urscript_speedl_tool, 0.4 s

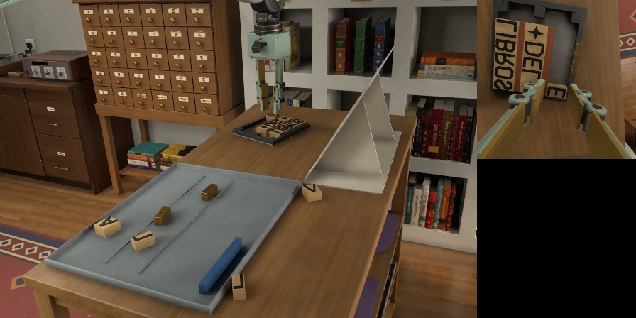R 82 465 1482, 0 100 0, -73 0 69, 45. Camera 533, -2 41 91, 100 6 0

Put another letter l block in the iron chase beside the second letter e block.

speedl(in_tool([0.196, -0.072, -0.031, -0.01, -0.01, -0.38]), a=5)
rq_move(171)
